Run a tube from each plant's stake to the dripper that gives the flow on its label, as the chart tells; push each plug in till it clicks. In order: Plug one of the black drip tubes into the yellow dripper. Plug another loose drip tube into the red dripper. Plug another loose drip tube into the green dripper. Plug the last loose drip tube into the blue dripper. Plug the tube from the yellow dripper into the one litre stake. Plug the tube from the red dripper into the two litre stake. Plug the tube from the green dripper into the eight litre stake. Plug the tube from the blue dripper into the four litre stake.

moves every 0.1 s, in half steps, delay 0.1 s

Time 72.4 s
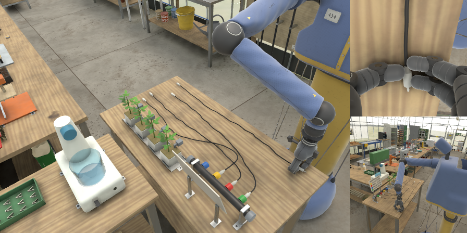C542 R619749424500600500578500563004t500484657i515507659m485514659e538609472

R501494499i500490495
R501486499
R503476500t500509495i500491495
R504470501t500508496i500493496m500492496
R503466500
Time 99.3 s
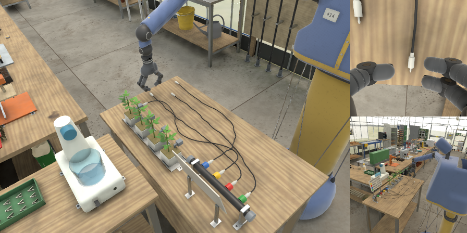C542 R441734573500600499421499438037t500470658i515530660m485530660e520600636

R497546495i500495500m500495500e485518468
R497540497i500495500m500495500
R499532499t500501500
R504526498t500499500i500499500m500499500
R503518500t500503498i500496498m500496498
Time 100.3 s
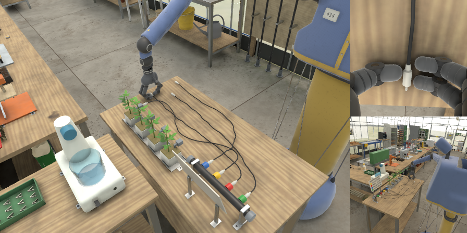C542 R440750572500600500421500438013t500481656i515517658m485517658e517605629

Rt500506498i500494498m500494498
Rt500507498i500494499m500493499
R503488500i500494498
R503480500t500508497i500493498m500492498
R503474500t500509496i500492497m500491497
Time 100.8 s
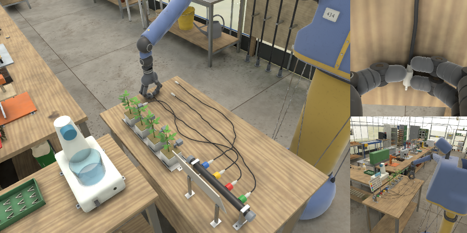C542 R440748572499600500421500438004t500486656i515512658m485513658e517605630

R503470500
R504464498t500510495i500492496m500491496
R504464498i500492496m500490496
R503474497t500511494
Ri500491496
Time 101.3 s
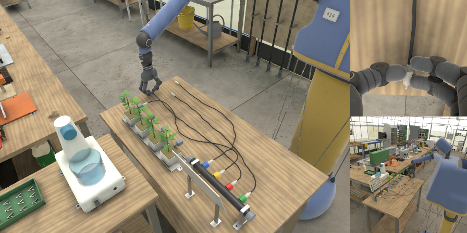C542 R440741572499600500421499438003t500486658i515511659m485512660e519602632

hold
hold
R508478491500494500500
R514460481500486500500
R521452470500476500500e498478496
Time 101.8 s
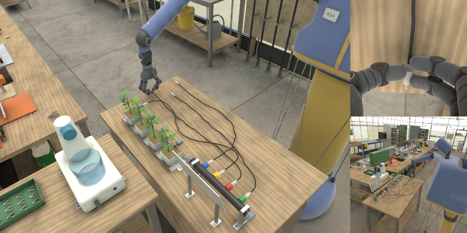C542 R440740572500600500422500437003t500486658i515510659m485512660e519602632

R525454463500468500500
R526460459500464500500
R526468459500464500500
R526476459500464500500
R527480457500462500500
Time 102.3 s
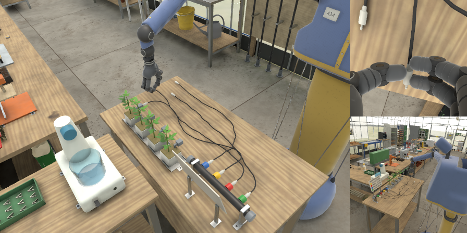C542 R446728561499600500445499416003t500486658i515510659m485512660e519596633

R526484459500462500500
R526486459500462500500e489490479
R526488459500462500500
R526490459500464500500
R526492462500464500500
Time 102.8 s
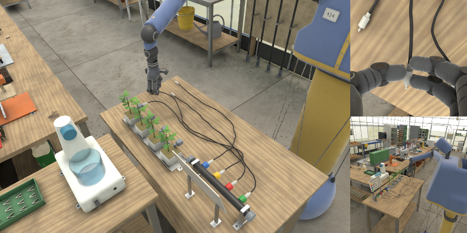C542 R452726552498600499474499403003t500486658i515510659m485512660e517594630

R526494462500462500500
R525496460500462500500
R526496459499462501500
R526494459499464501500e490492478
R526494459499464501500
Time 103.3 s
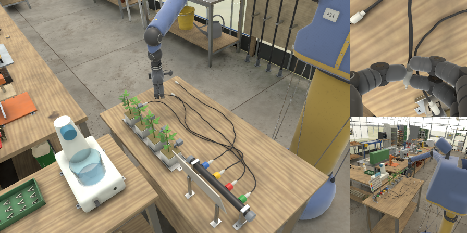C542 R458725540498600499512499401003t500486658i515510659m485512660e515592625

R524496457501462501500
R526498456501462501500
R525496450500462500500
R524498449499464501500
R519500445499464501500
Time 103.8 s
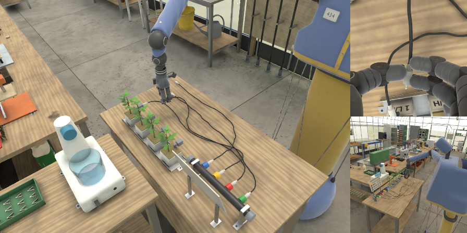C542 R464725530498600499542500409003t500486658i515510659m485512660e512591619

R513502440501464501500e480494445
R500506433501472501500
R485510433499482501500
R477514448500490500500
R474510466
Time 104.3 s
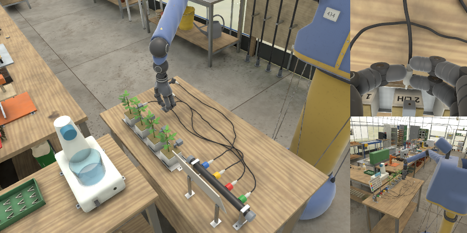C542 R464728512497600498566500425003t500486658i515510659m485512660e506591602

R485502484499500501500
hold
hold
hold
hold
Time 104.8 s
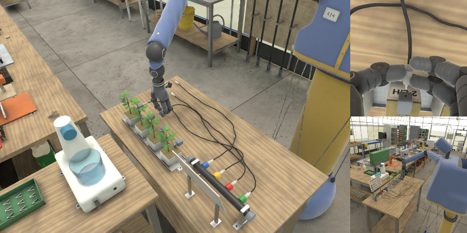C542 R461729509497600498566500425003t500486658i515510659m485512660e506592599

R497498492
R492496488503502500500
R491496489
R492496491
R494496495
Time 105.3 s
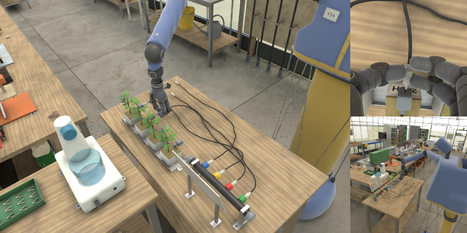C542 R459729507497600499566501425003t500486658i515510659m485512660e505592596

R495496493
R497496495
R497496495
hold
hold
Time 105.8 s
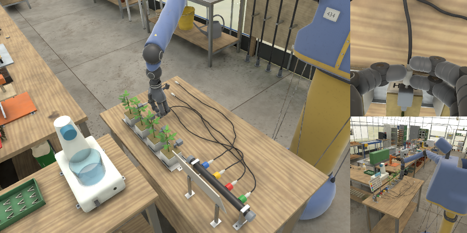C542 R457729506497600499566501425003t500486658i515510660m485512660e505592594

hold
R498496496t500517489i500486492m500485491
R497494495t500521486i500483490m500482489
R494494492m500481489
R489494488e496500480
R488494487t500521486e496498478
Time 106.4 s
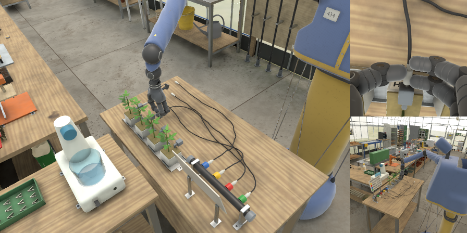C542 R457729506497600499566501425003t500486658i515510660m485513660e504592594

R485492484i500483489
R482492481
R483494483
hold
hold
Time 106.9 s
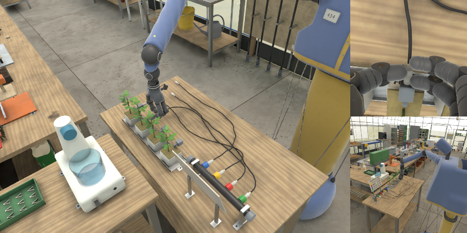C542 R455729505498600499566501425002t500487658i515510660m485513661e504592591

R491494489
R497494492
R501496496
R504496498
R504496498
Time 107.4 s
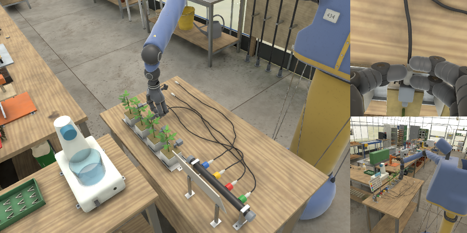C542 R456729505497600499566501425002t500486659i515510660m485513661e504592592

R505496497
hold
hold
Rt500521485
R504496498t500515490i500489493m500487492
Rt500502497i500501498m500498497
